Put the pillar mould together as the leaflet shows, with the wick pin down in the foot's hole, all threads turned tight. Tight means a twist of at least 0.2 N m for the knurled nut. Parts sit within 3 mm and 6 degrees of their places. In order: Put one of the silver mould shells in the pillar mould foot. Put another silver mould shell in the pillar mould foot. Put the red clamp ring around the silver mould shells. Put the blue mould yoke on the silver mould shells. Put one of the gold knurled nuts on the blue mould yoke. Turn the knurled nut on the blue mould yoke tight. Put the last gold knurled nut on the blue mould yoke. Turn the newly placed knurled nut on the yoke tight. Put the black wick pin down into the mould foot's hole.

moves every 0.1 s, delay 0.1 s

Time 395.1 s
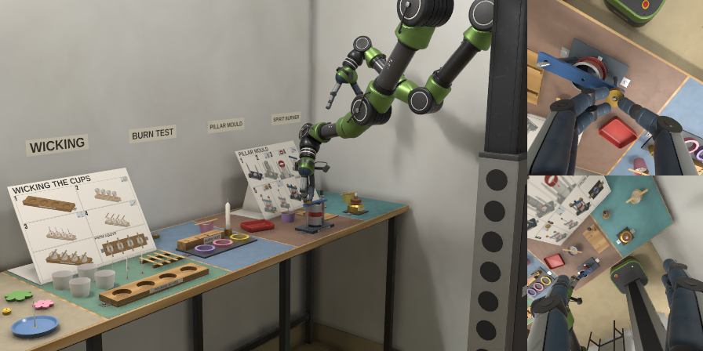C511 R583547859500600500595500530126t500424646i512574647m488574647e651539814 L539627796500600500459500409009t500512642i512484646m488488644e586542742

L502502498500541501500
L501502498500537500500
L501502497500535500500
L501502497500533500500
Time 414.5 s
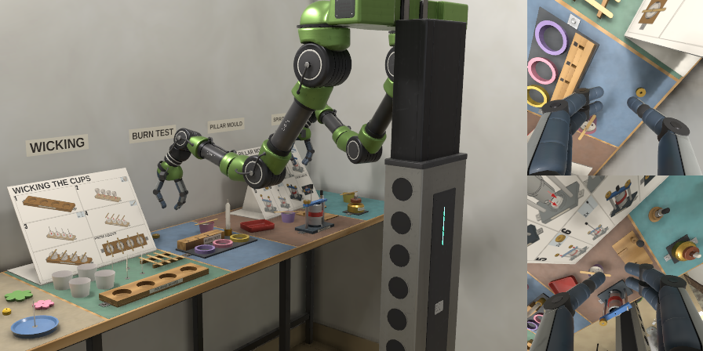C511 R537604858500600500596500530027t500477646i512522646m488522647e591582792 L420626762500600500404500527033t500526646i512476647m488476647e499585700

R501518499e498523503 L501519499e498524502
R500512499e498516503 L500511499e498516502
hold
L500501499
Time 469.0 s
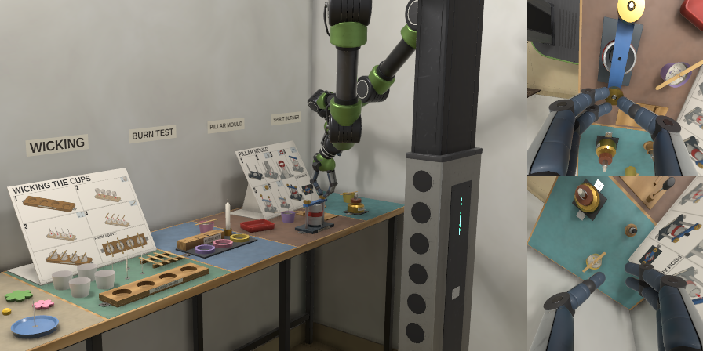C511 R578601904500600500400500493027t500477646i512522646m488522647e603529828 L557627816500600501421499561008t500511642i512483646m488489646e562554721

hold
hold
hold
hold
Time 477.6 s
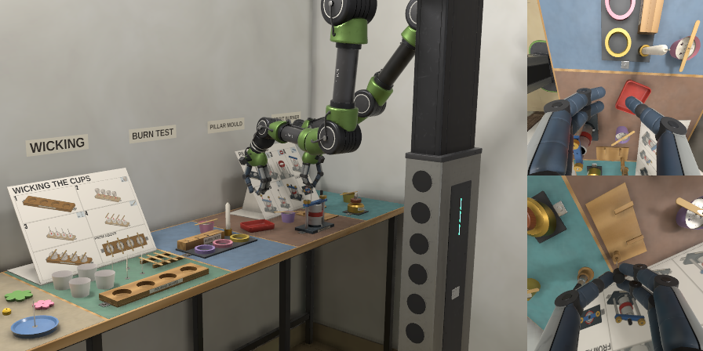C511 R551628868500600500414500450003t500491644i512514646m488508646e596541806 L493616781501600500428500569028t500523646i512478646m488477647e555558697

R501451497500499501500
R501450489500496501500
R500454477500492500500
R500463460500486500500
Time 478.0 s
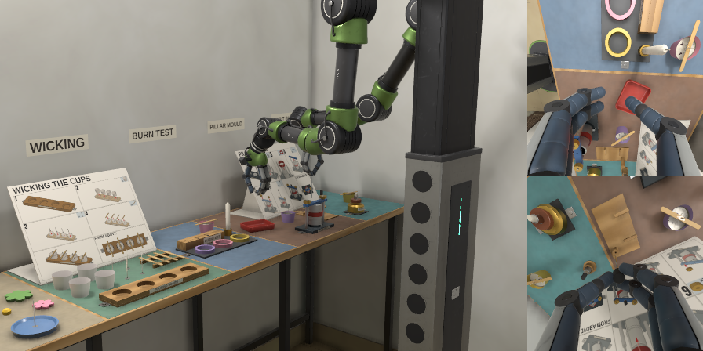C511 R551614867499600500415499448003t500491644i512514646m488508646e600545802 L493616781501600500428500569028t500523646i512478646m488477647e555558697

R500470446500482499500
R500475436500477500500
R499477432500474500500 L501499499
R500477431500472500500
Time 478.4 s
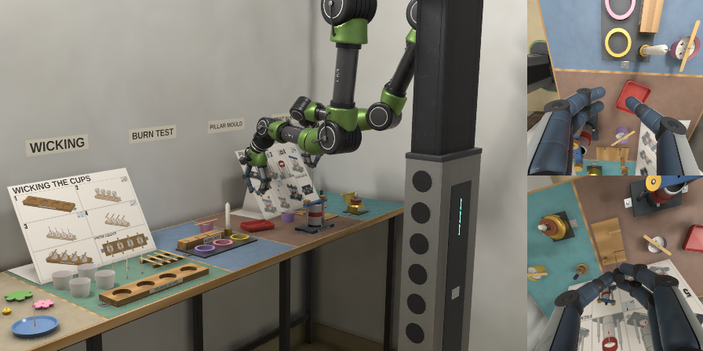C511 R550604851499600500427500432003t500491644i512514646m488508646e608551791 L493616781501600500428500569028t500523646i512478646m488477647e555558697

R500477431500471500500
R500478432500471500500
R499478432499471500500
R499482435499474500500t500510496i500488495m500495498
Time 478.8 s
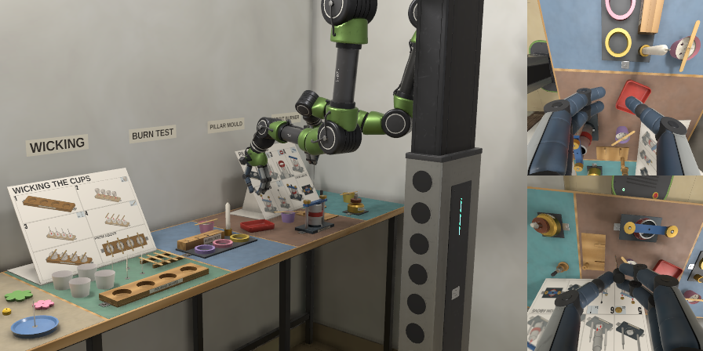C511 R549597829499600501452500412003t500491644i512514646m488508646e618556779 L493616781501600500428500569028t500523646i512478646m488477647e555558697

R500488440499478500500
R500503451499483500500
R501517464499487500500
R501525479499491500500
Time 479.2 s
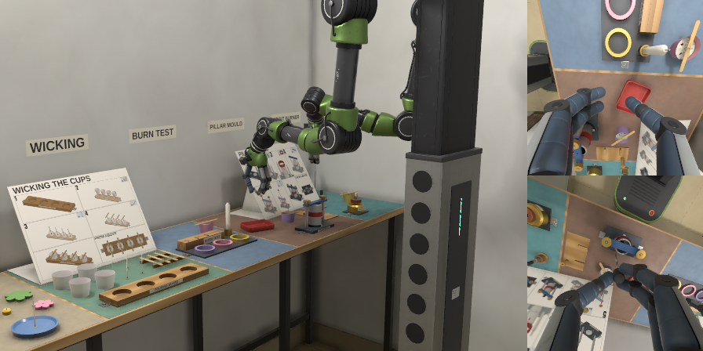C511 R549594811499600500474500403003t500491645i512514646m488508646e625558773 L493616781501600500428500569028t500523646i512478646m488477647e555558697

R501525489500494500500
R501518495500497500500
hold
hold
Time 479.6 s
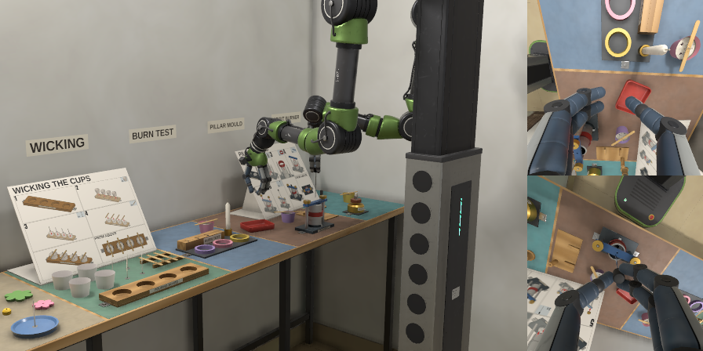C511 R548602807500600500481500402003t500491645i512514646m488508646e629558771 L493616781501600500428500569028t500523646i512478646m488477647e555558697

hold
hold
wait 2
R501502500498500501500
R501505500497500501500
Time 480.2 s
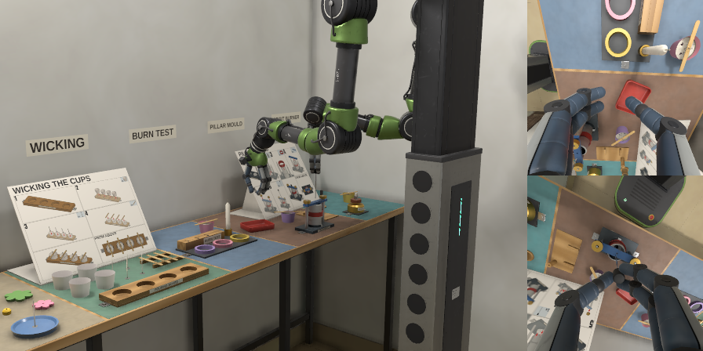C511 R549602807499600500481500402003t500491645i512514646m488508646e629558771 L493616781501600500428500569028t500523646i512478646m488477647e555558697

hold
hold
hold
hold
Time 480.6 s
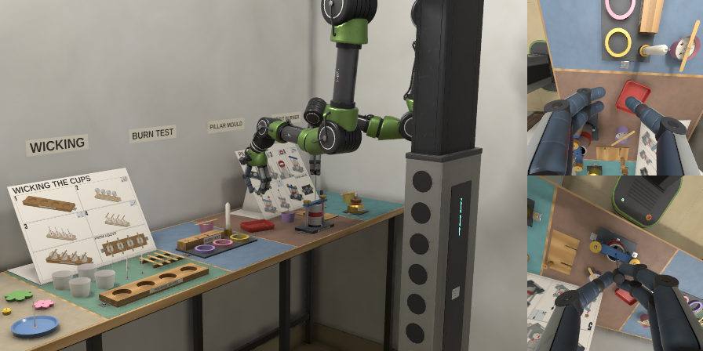C511 R549604807499600497481497402003t500491645i512514646m488508646e629558771 L493616781501600500428500569028t500523646i512478646m488477647e555558697

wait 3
R501500499
R502501499
R502502498
R502503499
R501503499
R501504499i500487495
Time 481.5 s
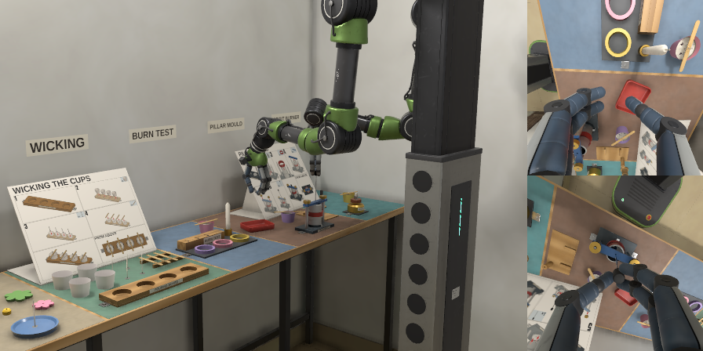C511 R549604807499600497481497402003t500491645i512514646m488508646e630558771 L493616781501600500428500569028t500523646i512478646m488477647e555558697

R501505499
R501506499
R501505499
hold
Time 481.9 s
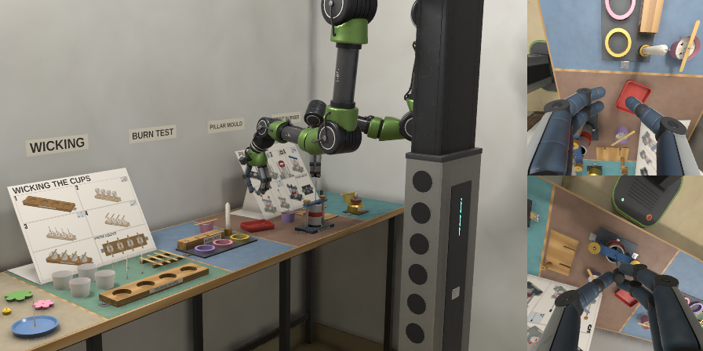C511 R549606806499600497481497402003t500491645i512514646m488508646e630558771 L493616781501600500428500569028t500523646i512478646m488477647e555558697

hold
hold
hold
R501508500
R501516500
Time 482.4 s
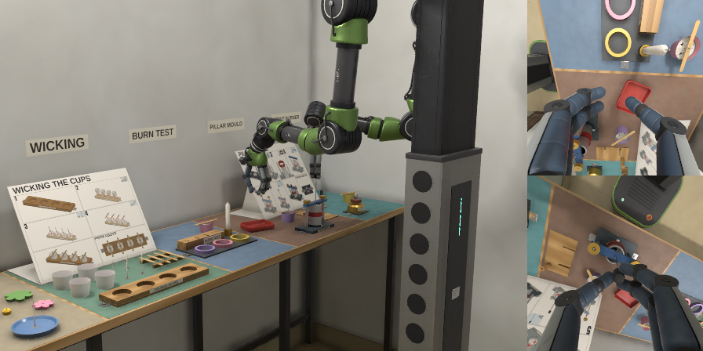C511 R549607806499600497481497402003t500491645i512514646m488508646e630558771 L493616781501600500428500569028t500523646i512478646m488477647e555558697

R501524500
R501527500i500487494m500496499
R501528500
R501528500
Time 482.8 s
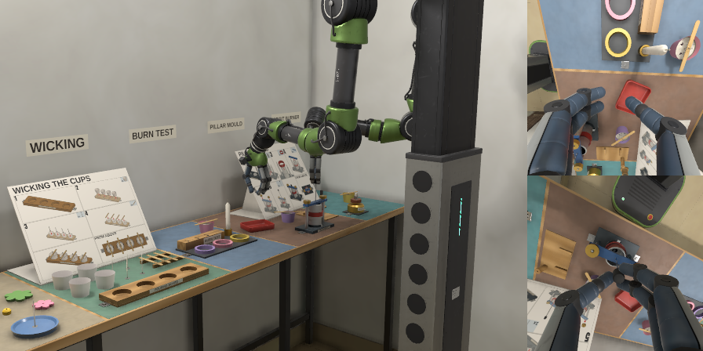C511 R549613807499600497481497402003t500491645i512514646m488508646e630558771 L493616781501600500428500569028t500523646i512478646m488477647e555558697

R501527499
R501526499
R501521499
R501517500
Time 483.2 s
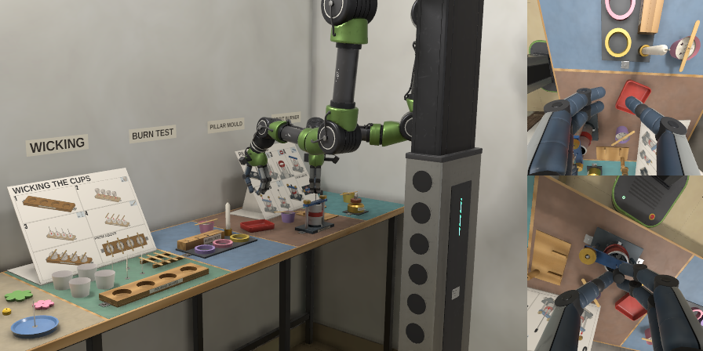C511 R549622807499600497481497402003t500491645i512514646m488508646e630558771 L493616781501600500428500569028t500523646i512478646m488477647e555558697

R500512500
R501510500
hold
R501503499
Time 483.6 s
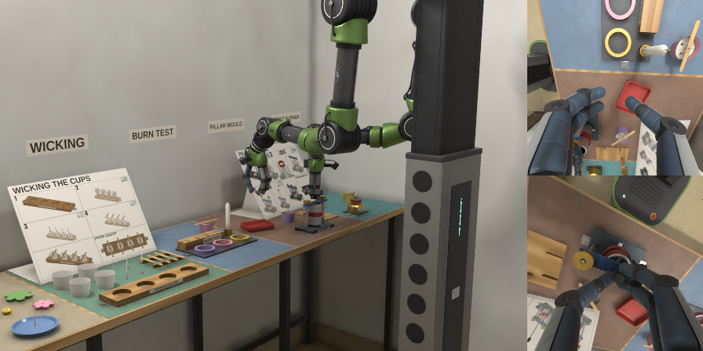C511 R549627807499600497481497402003t500491645i512514646m488508646e629558771 L493616781501600500428500569028t500523646i512478646m488477647e555558697

hold
hold
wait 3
Rt500505498i500493497m500498499
Rt500501500i500499500m500499500
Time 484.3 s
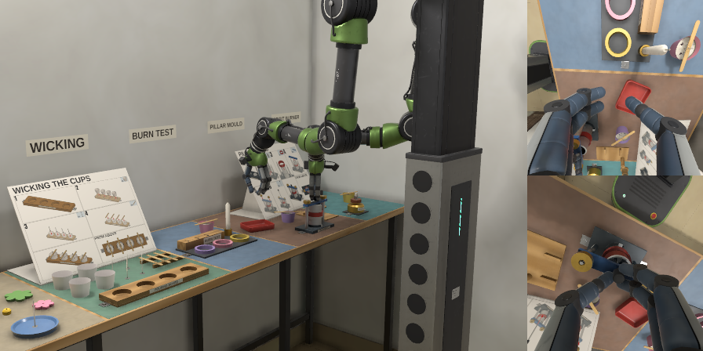C511 R549628807499600497481497402003t500491645i512514646m488508646e629558771 L493616781501600500428500569028t500523646i512478646m488477647e555558697

Rt500498500i500501500m500502500
Rt500497500i500503500m500503500
Rt500496500i500504500m500505500
Rt500490500i500508500m500511500
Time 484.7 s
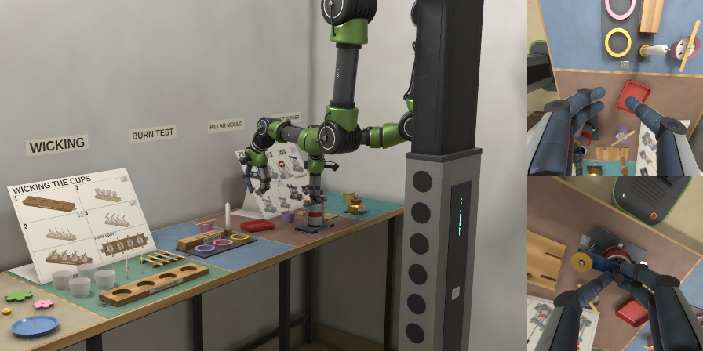C511 R549628807499600497481497402007t500488645i512516646m488509646e629558771 L493616781501600500428500569028t500523646i512478646m488477647e555558697

Rt500490500i500509500m500513500
Ri500505500m500510500
Ri500499500m500504500
hold
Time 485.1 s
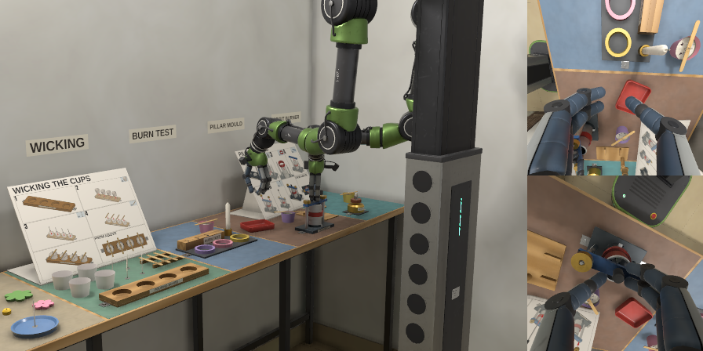C511 R549628807499600497481497402027t500479645i512524646m488521646e629558771 L493616781501600500428500569028t500523646i512478646m488477647e555558697

Ri500498500
hold
hold
R501488500t500490500i500509500m500509500
R502475500t500482500i500518500m500518500
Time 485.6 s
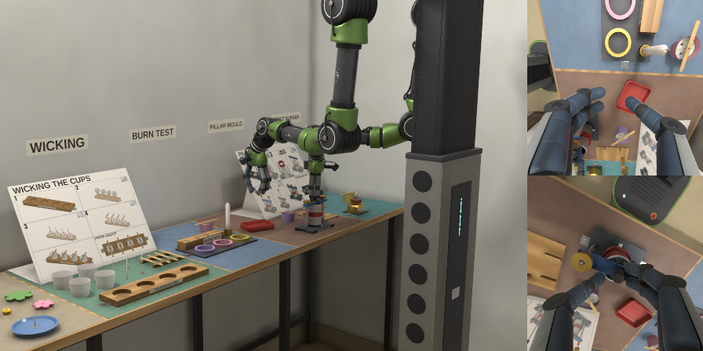C511 R549628807499600497481497402027t500477645i512522646m488522646e629558771 L493616781501600500428500569028t500523646i512478646m488477647e555558697

R508462502t500480500i500520500m500520500
R517455504
R532458509t500493500
R543466512m500503500
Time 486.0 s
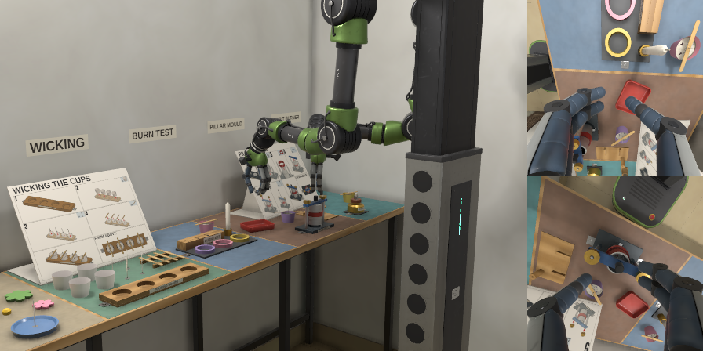C511 R551616807498600497481497402066t500457645i512541646m488541646e632558771 L493616781501600500428500569028t500523646i512478646m488477647e555558697

R544476512
R538484510
R524490506
hold
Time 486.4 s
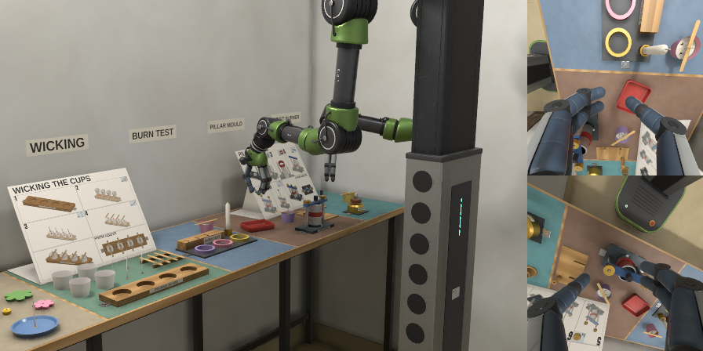C511 R564608811498600497481497402069t500456645i512542646m488543646e642558768 L493616781501600500428500569028t500523646i512478646m488477647e555558697

R504498501
hold
hold
hold
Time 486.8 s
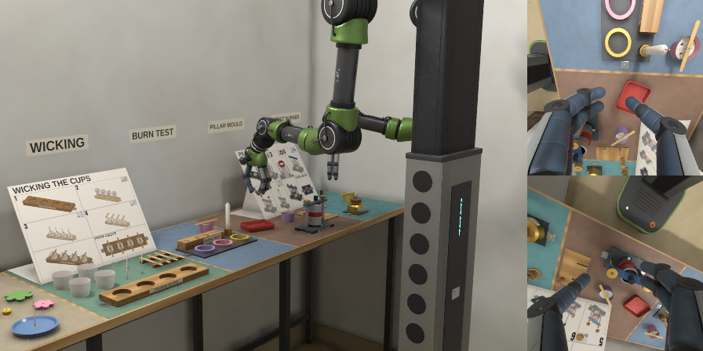C511 R566608812499600497481497402069t500456645i512542646m488543646e644558767 L493616781501600500428500569028t500523646i512478646m488477647e555558697

hold
hold
hold
hold
hold
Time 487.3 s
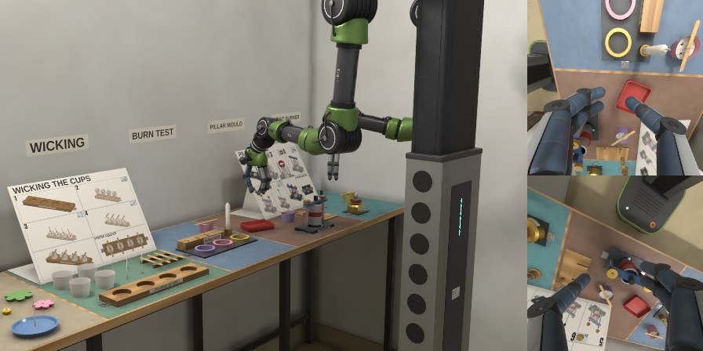C511 R566608812499600497481497402069t500456645i512542646m488543646e644558767 L493616781501600500428500569028t500523646i512478646m488477647e555558697

hold
hold
hold
hold
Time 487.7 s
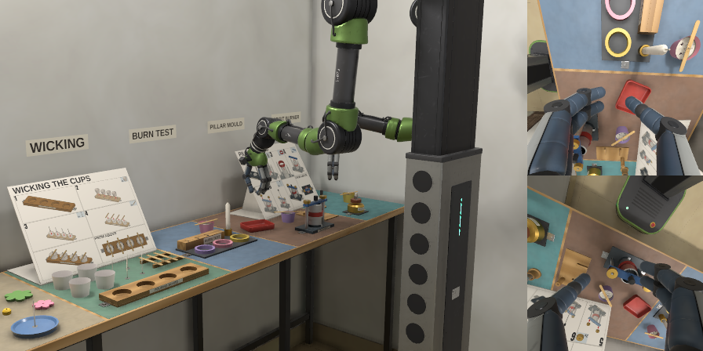C511 R566608812499600497481497402069t500456645i512542646m488543646e644558767 L493616781501600500428500569028t500523646i512478646m488477647e555558697

done
